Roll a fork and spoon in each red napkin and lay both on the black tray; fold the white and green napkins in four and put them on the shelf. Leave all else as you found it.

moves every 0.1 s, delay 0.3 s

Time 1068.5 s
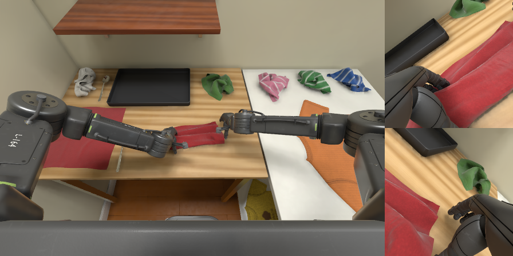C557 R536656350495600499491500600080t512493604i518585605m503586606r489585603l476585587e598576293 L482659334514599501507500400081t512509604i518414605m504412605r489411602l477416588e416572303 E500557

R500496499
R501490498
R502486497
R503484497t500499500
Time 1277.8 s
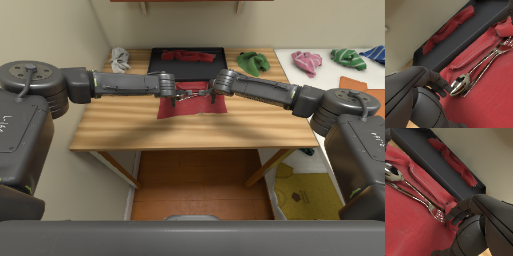C557 R522634376499600504491496599051t513508604i518572606m503572605r489572602l477574592e583572304 L481633372501600503509503400053t513494604i518429605m503428605r489428603l477427592e424559309 E500557

R500499499
hold
hold
hold
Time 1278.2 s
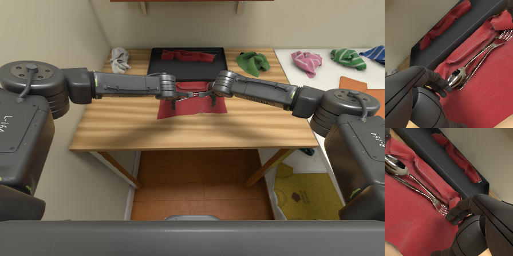C557 R522635374500600501490499600052t513507604i518572606m503572605r489572602l477574592e583572304 L480635370500600500510500400053t513494604i518429605m503428605r489428603l477426592e424559309 E500557

R500499500
L500500500
R499500500
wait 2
R500499499
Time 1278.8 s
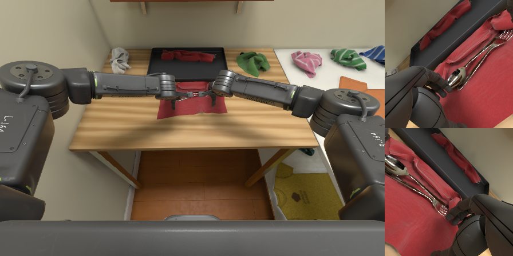C557 R522635374500600501490499600052t513507604i518572606m503572605r489572602l477574592e582572304 L480635370500600500510500400053t513494604i518429605m503428605r489428603l477426592e424559309 E500557

hold
R500501498 L500501498
R500504498 L500504498
R500508497 L500508498
R500511497 L500511498
R500513497 L500513498
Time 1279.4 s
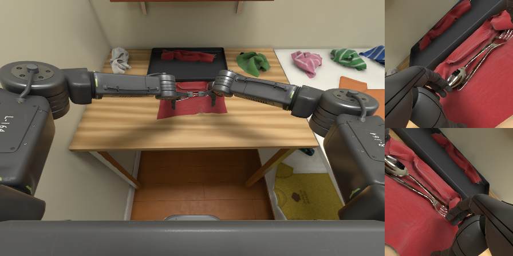C557 R522635374500600501490499600052t513507604i518572606m503572605r489572602l477574592e582572304 L480635370500600500510500400053t513494604i518429605m503428605r489428603l477426592e424559309 E500557

R500514497 L499514498
R500513497e495504501 L499513498
R500511497 L499511498501500500500
R501507498 L500508498
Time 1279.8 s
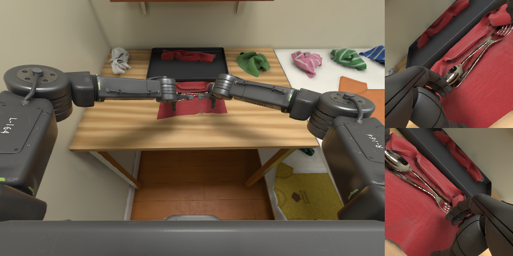C557 R522639374500600501490499600052t513507604i518572606m503572605r489572602l477574592e581574304 L481639369500600500510500400053t513494604i518429605m503428605r489428603l477426592e425562309 E500557

R501503498
hold
R500500499
hold
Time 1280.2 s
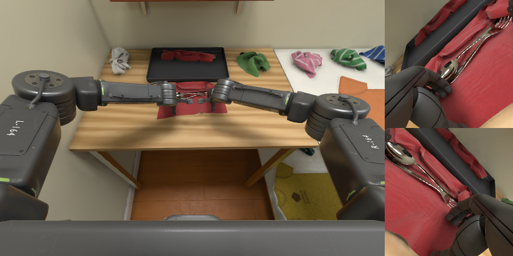C557 R522643373500600501490499600052t513507604i518572606m503572605r489572602l477574592e581575304 L480643369500600500510500400053t513494604i518429605m503428605r489428603l477426592e426564308 E500557

hold
R500501499 L500501499
R500504499 L500504500
R500505499 L499505500
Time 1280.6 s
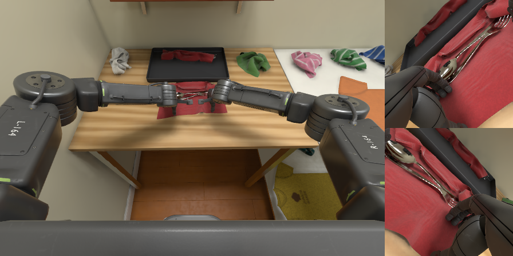C557 R522643373500600501490499600052t513507604i518572606m503572605r489572602l477574592e581575304 L480643369500600500510500400053t513494604i518429605m503428605r489428603l477426592e426564308 E500557

R500506499 L499506499
L499505499t500499500
R500505499 L500504499
R500504499
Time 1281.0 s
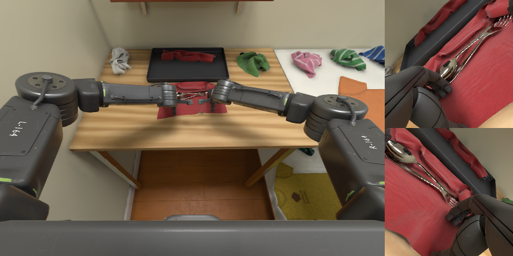C557 R522644374500600501490499600052t512507604i518572606m503572605r489572602l477574592e580576305 L480644370500600501510501400053t513494604i518429605m503428605r489428603l477426592e426565309 E500557

hold
Rm501500500 Lt500499500
L499503499
Ri500499499 Lt500498500
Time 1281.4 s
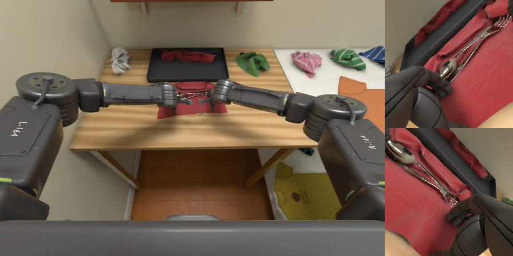C557 R522643374500600501490499600052t512507604i518572606m504572605r489572602l477574592e580576305 L480644370500600501510501400053t513494604i518429605m503428605r489428603l477426592e426565309 E500557

hold
Rt501504500i500499500m500499500r500496500l500497500 Li500501500m500501500r500501500l500501500
R500503497t501513499i500495500m500496500r500494500l500494500 L500503498t500497500m500502500
R500503496t502522497i500490500m500494499 Lm500501500r500504500l500504500
R500503496t503532493i500485498m500490499r500496500l500497500 L500503497t500486499i500507500m500503500r500506500l500506500
R500503496t502526493i500485498m500490499r500495500l500496500 L499503496500501500500t501475497i500513499m500506500
R500503494t501510498i500490499m500492500r500492500l500493500 L499502495t502468493i500517498m500509499r500504500l500503500
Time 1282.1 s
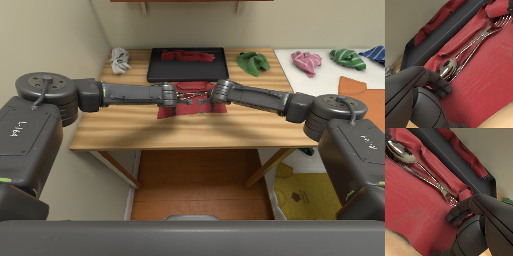C557 R522643374500600501490499600039t513516604i518567605m504569605r489567602l477568592e580576304 L480644370500600500510500400052t513493604i518429605m503429605r489429603l477428592e426565309 E500557

R500502493499501500500t500499501i500497500m500496500r500494500 L499502495t503473492i500516497m500510498r500505500l500505500
R500502492t499488505i500504501m500501501r500499500l500499500 L500502494t501487496i500512498m500510499r500508500l500508500
R500502492t498483505i500506501 L500501494499501500500t500500501i500506499r500510500l500509500
R500503492t498483504i500506501m500503501l500502500 L500501493t499508504i500501501m500503501r500508500l500507500
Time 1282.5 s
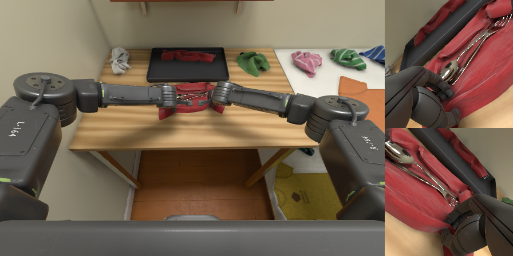C557 R522644372500600502491498600006t515538599i518554604m504559604r489561602l477563592e581576303 L480644369500600501509501400016t514467600i518442604m503436604r489435603l477433592e425565308 E500557

R500503492500501499500t499491502i500502501m499499501r500498500l500498500 L500502494t499508504i500500501
R500503492t499493501i500500501m499497501 L500502494500501500500t499510503i500496501m500499501r500499500l500499500
R501504491t500499501i500497501m500496501r500495500l500496500 L500503494t499510504i500495502m500497502r500499500l500499500
R501504491499501500500i500496500m500496500l500497500 L499503493t500501501i500500501m500499501r500502500l500503500
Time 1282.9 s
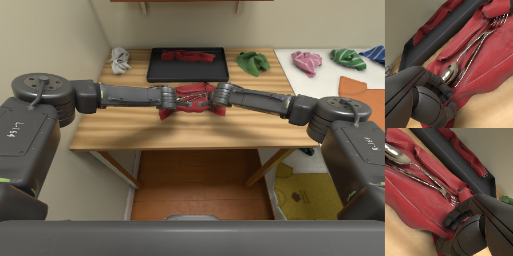C557 R522644370500600501492499600024t513524603i518560605m504561605r489561602l477563592e582576303 L480644367500600500508500400007t514466601i518449604m503444604r490446603l477444592e424565308 E500557

R501504491t500502501i500495500m500495500r500495500l500495500 L499503493499501500500t501489497i500506499m500502500
R500504492499501500500t500498501i500498500m500499500r500495500l500495500 L499504494t502478491i499513496m500507498r500503499
R500503492499501500500t501508498i500494499m500497499l500495500 L500503494499501500500t502478490i499514495m500508498r500502499l500502500
R500503492t502519493i500488497m500494498r500496500l500496500 L500502494r500502500l500502500
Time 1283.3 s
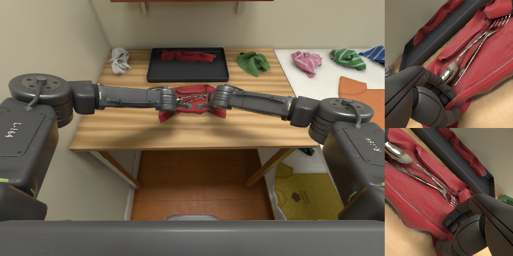C557 R522643368500600502493498600019t513525604i517557605m503557605r489556602l477558592e584577303 L480644366500600501507501400012t513469603i518446605m503443605r489447603l477445592e423565308 E500557

R500503492t503525489i500484495m500491497 L500503494499501501500i500512496m500504499r500502500l500502500
R500502493r500497500l500498500 L499503494t502487493r500502500l500502500
R500502493t502514493i499490496m501495498r500497500l500497500 L499502494499501500500i500514495m500503499r500502500l500502500
R500502494500501500500i499489496m501496499 Lt502487493r500502500
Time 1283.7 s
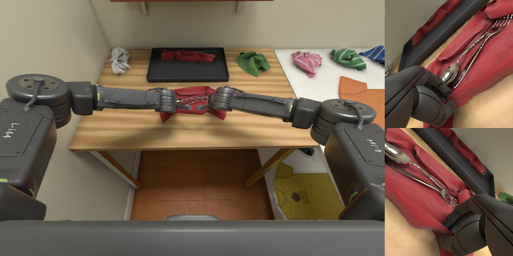C557 R522644366500600501494499600000t514538600i518549604m503551603r489551603l477553592e585577302 L480644364500600500506500400000t513459599i517449604m503449603r490449602l477448592e422565308 E500557

R500502495t502513494i499488496r500498500l500497500 L500503496m500503499r500502500
R500503495t502514493m500496499r500498500 L500503496i499515495l500501500
Ri499487495m500495499l500498500
R501503496t502515493i499486495r500498500 L500502496t502487493
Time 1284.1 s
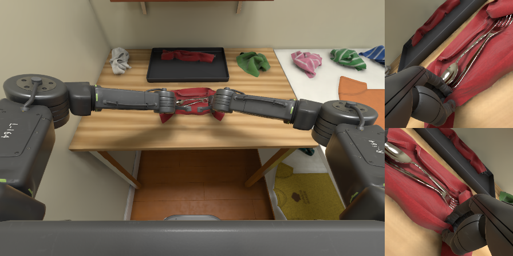C557 R522644364500600501494499600000t514540600i518550604m504549603r489548603l477550592e585577301 L480644363500600500505500400000t514458599i518449604m503450603r490451602l476450592e421565307 E500557

Rm500494498 L500503497m501503499r500501500
Rt502515492l500499500 Lt502486493l500501500
R501504498t503516491i499484494m500493497r500498499l500498500
Li499515494m500504499
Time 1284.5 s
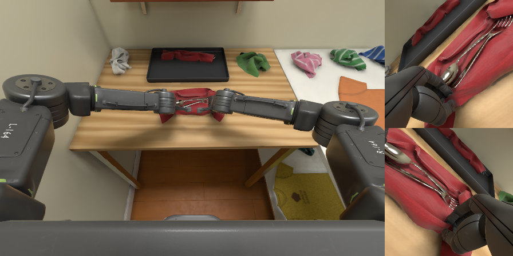C557 R522644364500600502495498600000t513541600i517550605m504548604r489546603l477548592e586577301 L480644362501600500505500400000t514458599i518449605m504451603r490453602l476451592e421565307 E500557

L500502499i499516494
Lt502486492r500501500l501501500
hold
Lt502485492i497516494
hold
Lm500504499
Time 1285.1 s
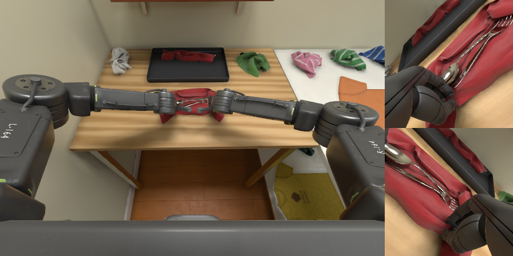C557 R522643364499600502495498600000t513540600i516550605m503548604r489544602l476546592e586577301 L480643362500600500505500400000t514458600i520450605m504451603r490454602l477452592e421565307 E500557

Lr500501500l500501500
hold
Li499517493m500504498
R501503499498501499500
R501500500497501500500 L499499500498501500500
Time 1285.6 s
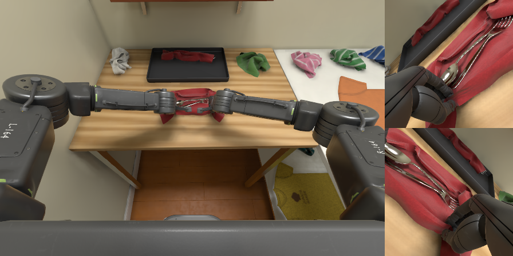C557 R522643364499600502494498600000t513540600i516550605m503548604r489544602l476546592e586577301 L481643362501600500505500400000t513458600i518449605m503452604r490455602l477453592e421565308 E500557

R501496501496501500500 L499496501497501499500
R501492502495500501500t503517491 L499492502496500499500
R500488503494500501500r500499500l500499500 L500489502496500498500
R500486503493500501500 L500487502495500498500
R499486505493501501500i501483494 L500488503494500498500
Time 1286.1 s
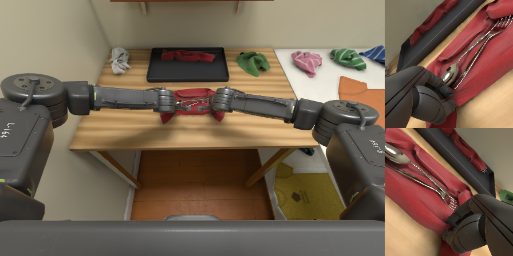C557 R522643364499600498495502600000t513540601i516550605m503548604r489544602l476546592e585576301 L480643362501600497504497400000t513458600i518449605m503452604r490455602l477453592e421564307 E500557

R500488506493501501500 L499489504493500498500
R500489509493501501500m500493497 L500490506493500498500
R500490510492500501500i498484493r500499500 L499490508493500498500
R499490512492500502500t503518490m501492497 L500491510492500498500
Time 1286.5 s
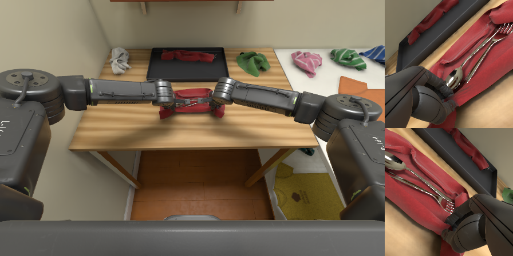C557 R522639365498600490496510599000t513540601i518549605m503548604r489544602l476545592e585574302 L480639363503600491504491400000t513458600i518449605m503452604r490455602l477453592e420562307 E500557

R500491513492500502500 L499492511492500498500
R500492514493500501500l500499500 L500493512492500498500
R500494514494500501500 L500495512492499499500
R499496514495500501500 L500497512493499499500
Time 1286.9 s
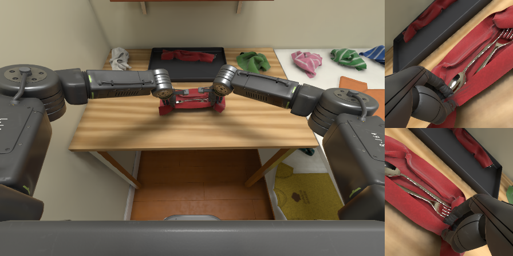C557 R522635369496598480496520598000t513540601i519548605m504547604r489543602l476545592e581571305 L480636366506598481504480402000t513458600i518449605m503452604r490455602l477453592e422560308 E500557

R500499514496501500500 L500499512494500499500
R500501514497501500500 L500501512495500500500e519503505
R500503515497500500500 L500503513495500500500
R500505515498500500500 L500504513495500500500
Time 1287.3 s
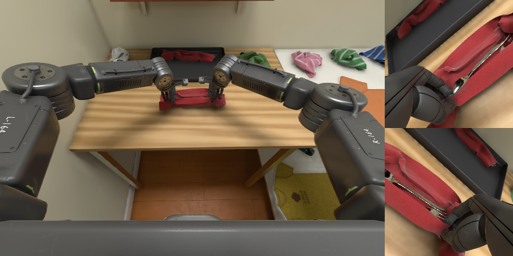C557 R522634374495596473496527596000t513541601i519548605m504547605r489543602l476544592e577570307 L480634370508596473504472404000t513458600i518449605m503452604r490455602l477453592e426560309 E500557

R500506514498500500500 L500505513496500500500
R500506512 L500505511496500500500
R500505510499500499500 L500504509
R500503507 L499503506498500500500
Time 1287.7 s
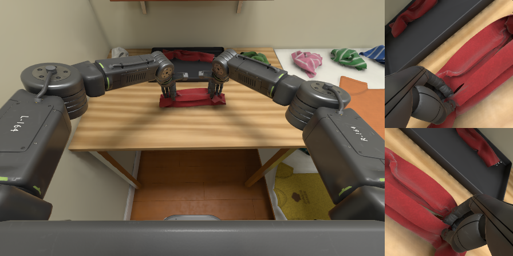C557 R522635379495595469496530595000t513541601i519548605m504547605r489543602l476544592e569571309 L480635375508594466504466406000t513458600i518449605m503452604r490455602l477453592e432561311 E500557

R500502504
R500500501500500500500 L500500500
hold
hold
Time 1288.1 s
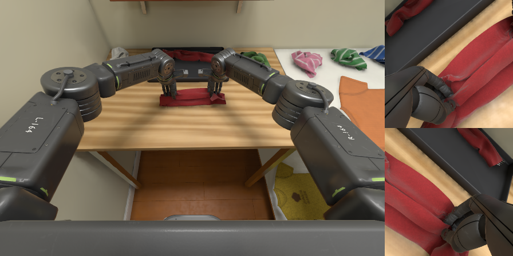C557 R522637383495595468496532595000t513541601i519548605m504547605r489543602l476544592e562571310 L480637378508593463504463407000t513458600i518449605m503452604r490455602l477453592e438564311 E500557

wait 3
R500499497 L499499498
R501499496
hold
L500499498
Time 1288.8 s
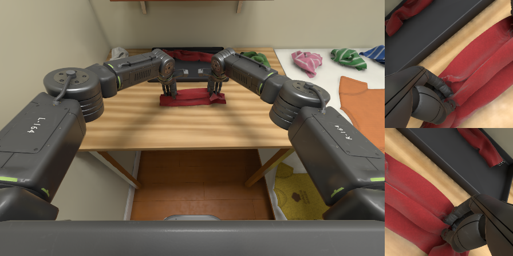C557 R522637383495595468496532595000t513541601i519548605m504547605r489543602l476544592e560571310 L480637379508593463504462407000t513458600i518449605m503452604r490455602l477453592e439564311 E500557

R500499498
hold
hold
hold
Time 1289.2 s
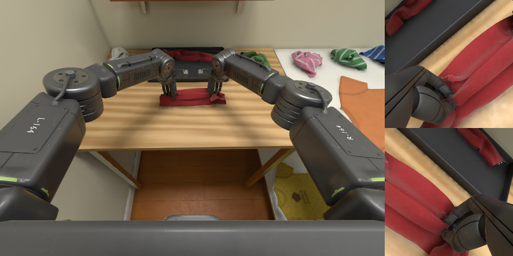C557 R522637383495595468496532595000t513541601i519548605m504547605r489543602l476544592e561571310 L480637378508593463504462407000t513458600i518449605m503452604r490455602l477453592e439564311 E500557

R500499499501500500500t502515492i498486494m500493497l501501500 L500499500501500500500
R500499501502500500500t501504499i498493497m500498499r500504501l500504500 L500499501502500500500
R500499503503500500500t499492503i498499499m499502500r500507500l500506500 L500499503503500500500t502491496i499513496m501503499r500499500l500499500
R500499505504500500500t499488504i498502500m500503501r500508500l500506500 L500499505504500500500t500505502i500505499m501499501r500495500l500495500
R500499505505500500500t500483504i499505500m500506501r500508500l500508500 L499499506505501500500t500516504i500498500m500495501r500492500
R500499506506500500500t500490501i500503500m500503500r500503500l500504500 L499499507506501501500t500516504i500499499m500497501r500494500l500494500
R500499506506501500500t500492500i500506500m500506500r500506500l500507500 L499499507507501501500t500519503i499492500m500492501r500492500l500493500
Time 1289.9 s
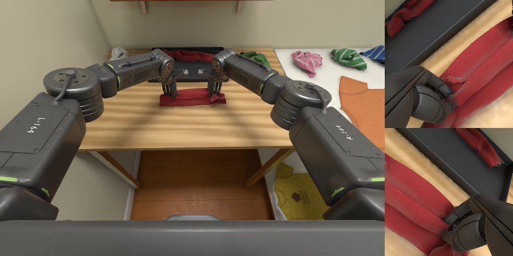C557 R522637384495595469496530595000t513539601i518549606m504548605r489546602l477547592e561571310 L480637379508593464504464407000t513458600i518449605m503452604r490455602l477453592e439564311 E500557

R500499506506501500500t500500499i500501500m500501500r500501500l500502500 L500499507507500501500t500507501i500497500m500498500r500498500l500496500
R499499505506500500500t500495500i500506500m500506500r500506500l500507500e497498501 L500499507507500500500t500507500i500493500m500494500r500494500l500493500
R499499504506500500500t500498500i500502500m500502500r500503500l500503500 L500499506507500500500t500501500i500498500m500498500r500498500l500497500
R500499503506500500500t500493500i500507500m500507500r500507500l500507500 L500499505507501500500t500505500i500494500m500493500r500493500l500493500
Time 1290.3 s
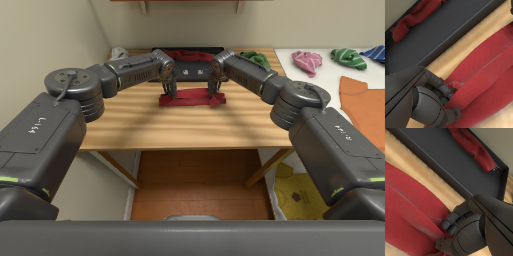C557 R522637387495597475496524597015t513525605i518553605m504553605r489553602l477554592e561572310 L480637382507595471503470405014t513474604i518448605m503447605r490447602l477446592e440565311 E500557

R500499501506501500500t500498500i500502500m500502500r500502500l500502500 L500499503507501501500t500502500i500498500m500498500r500497500l500497500
R500498499507501500500t500494500i500506500m500506500r500505500l500505500 L500498502507501501500t500505500i500495500m500495500r500494500l500494500
R500496498507501500500t500498500i500502500m500502500r500502500l500502500 L501496501508500500500t500502500i500498500m500498500r500498500l500498500
R500494498507501500500t500495500i500505500m500505500r500505500l500505500 L502494501508500500500t500505500i500495500m500495500r500496500l500496500
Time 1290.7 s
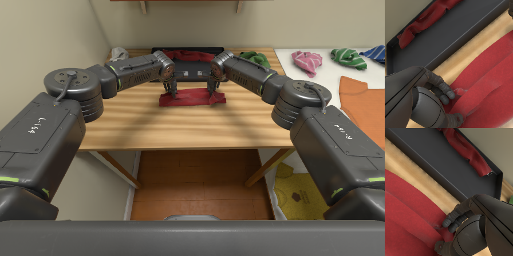C557 R522637389495598482497518598024t513521604i518558605m504558605r489558602l476560592e561571310 L480637386507597478503478402025t513479604i518442605m503442605r489442602l477440592e439565311 E500557

R500492498507501500500t500498500i500502500m500502500r500502500l501502500 L503492500509501500500t500502500i500498500m500498500r500499500l500499500e495493501
R499491497507501501500t500496500i500503500m500504500r500504500l501503500 L504490500508501500500t500504500i500497500m500497500r500497500l500497500
R499490497506500501500t500498500m500502500r500502500 L505490500508501500500i500498500
R499492497505500500500t500497500i500502500m500502500r500503500l500502500 L504491499507501500500t500503500i500498500m500498500r500497500l500497500
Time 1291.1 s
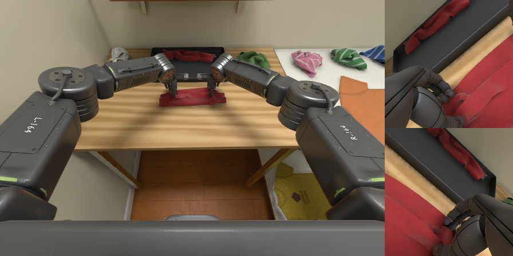C557 R522636390495600491498509600035t512516604i518563605m503563605r489564602l476566592e566571309 L480636387506599488502488401035t513484604i518437605m503437605r489436602l477435592e436563311 E500557

R500493498504500500500 L503493499506501500500
L502495499i500499500m500499500
hold
hold
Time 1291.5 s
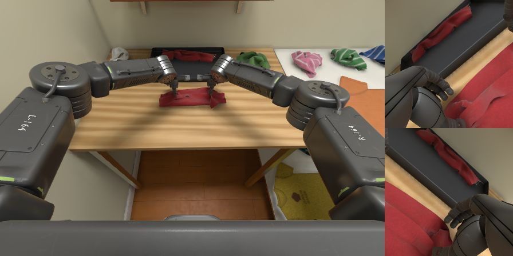C557 R521633390495600498498501600040t512513604i518566605m503566605r489567602l477568592e570570309 L482633388505600498501498400041t513487604i518434605m503434605r489434602l477432592e434561311 E500557

R500499498
hold
R500499499t500501500m500499500r501499500 Lt500499500i500501500m500501500r500501500l500501500
R501500503 L499500502
R502502508r500498500l500499500 L499502506t500498500i500502500m500502500r500502500
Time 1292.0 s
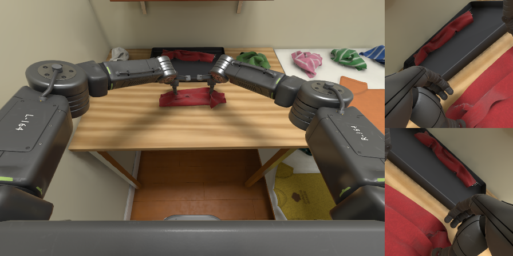C557 R521633390495600500499500600041t512512604i518566605m503566605r489567602l477568592e571570308 L482633388506600500501500400042t513488604i518434605m503434605r489433602l477431592e434560311 E500557

R502503513t501508499i500496499m500498499r500498500l500498500 L499504511500499500500t500492500i500503500l500502500
R503504516t500502500i500498500m500498500r500498500l500500499 L499505513t500498500i500502500m500502500r500502500l500501500
R502505514501501500500t500506500i500497500m500498500l500498500 L500505512t500492499i500504499m500503499l500502500
R502505511t500498500i500500501l500499500 L499505508t500502500i499500500m500501500
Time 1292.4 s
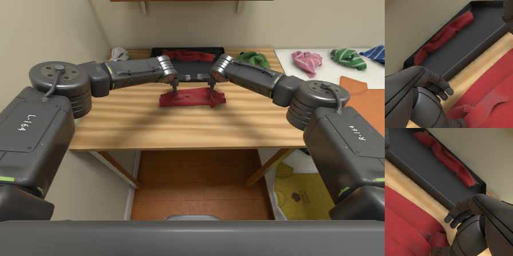C557 R522633392495600500498500600040t512513604i518566605m503565605r490566602l477568592e569570309 L482633390506600499501499400039t513487604i518435605m503435605r489434602l477432592e435561311 E500557

R502506505 L500506503i500499500
R501506501 L500506500
R501507498 L500507498
R500508497 L500508498
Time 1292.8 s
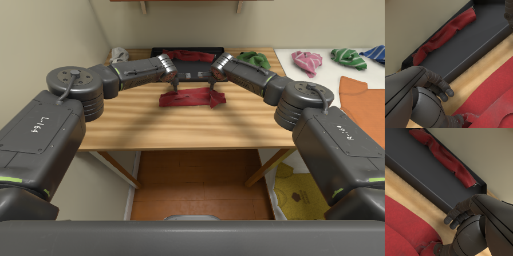C557 R523635397494600500499500600034t513517604i518563606m503563605r490565602l477566592e563571309 L482635394506600499502499400032t513482604i517438605m503437605r489436602l477434592e440564311 E500557

R500508497 L500508497
R500508497 L500508497
R500506497 L500507497
R500505497 L500505497
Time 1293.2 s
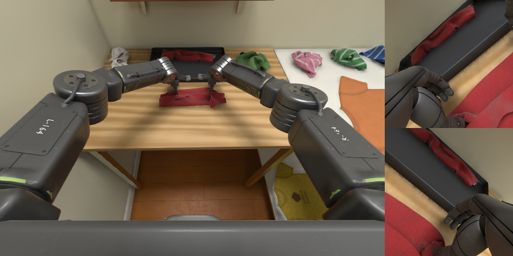C557 R523639397494600500499500600036t513515604i518564606m503563605r490565602l477566592e560573309 L482639394506600499502499400036t512484604i518436605m503437605r489436602l477434592e442567311 E500557

L500503498
hold
R500499498
hold
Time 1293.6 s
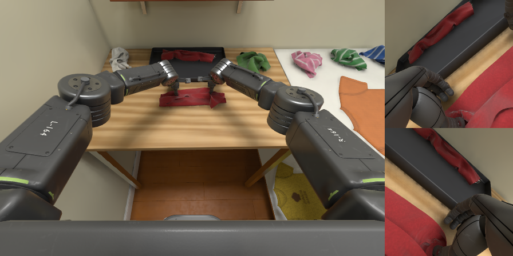C557 R523641397495600500499500600036t513515604i518564606m503563605r490565602l477566592e559575309 L482641394506600500502499400036t512485604i518436605m503437605r489436602l477434592e443568311 E500557

hold
Rt500502500i500498499m500499500r500498500l500498500 Lt500499500i500502500m500501500r500502500l500501500
Rt500506500i500495499r500493500l500493500 L500499497t500494499i500503500m500502499r500506500l500506500
Rt500501501i500497500m500498500r500498500l500499500 Lt500498500i500501500m500502500r500502500l500501500
R500499497t500503500m500499500r500495500l500496500 L499499496t500497500i500501500r500505500l500505500
R500499496t501511498i500494499m500496499r500495500l500496500 Lt501489498i500506499m500503499r500504500l500504500
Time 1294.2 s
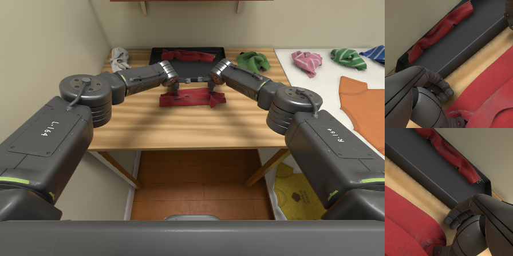C557 R523641397495600500499500600033t513517604i518562605m503563605r490562602l477563592e559575309 L482641394506600500502499400033t513483604i518438605m503438605r489438602l477436592e443568311 E500557

Rt500504500i500497500m500496500r500497500l500497500 L500499496t500497500i500504500m500504500r500503500l500503500
R500499496t500504499i500497499m500499500r500496500l500496500 L500499495t500497500i500504500m500504500r500504500l500504500
Rt501510497i500493498m500497499r500497500l500496500 L500499495t500500501i500503501m500504501
R501500496t499502500i500496500m500496500r500495500l500495500 L499499495t500498501m500504501r500505500l500506500
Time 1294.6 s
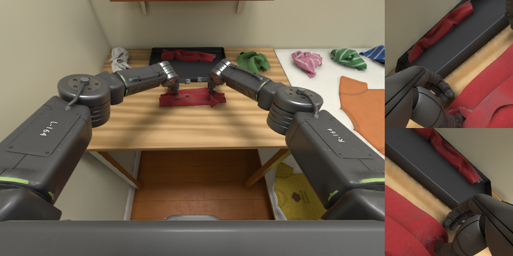C557 R523641397495600500499499600021t513524604i518556605m504559605r490557602l477559592e559575309 L482641394506600500502500400021t513475603i518442605m503441604r489443602l477441592e442568311 E500557

Rt499500501i500498501l500496500 L500499495i500504500m500505500r500504500
Rt499497502i500500501m500495501r500495500l500495500 L500499495t500497500i500506500m500506500r500505500l501505500
R500499496t500501501i500497500 Lt500495500m500506500r500504500
Ri500496500m500495500r500495500l500495500 L500499496i500505500m500505500r500505500l500505500
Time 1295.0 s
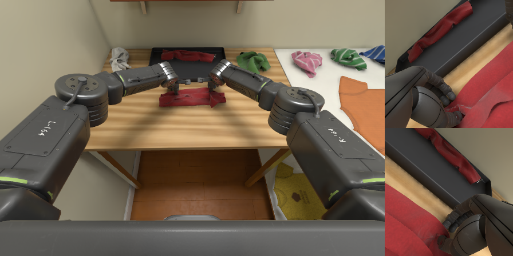C557 R523641396495600500499499600014t513527603i518553605m504555605r490552602l477554592e560575309 L482641393506600500502500400017t513475605i518445605m503446606r489447602l476446592e441568311 E500557

R500499496t500504500m500495500r500495500l500494500 L500499496t500495500i500506500m500506500r500505500l500506500
Rt500504500i500496500m500495500r500495500l500494500 Lt500495500i500506500m500506500r500505500l500506500
Rt500504500i500496500m500495500r500495500l501494500 L500499497t500495500i500506500m500506500r500505500l500506499
Rt500504500i500496500m500495500r500495500l501494499 Lt500495500i500506499m500506499r500505500l500506499
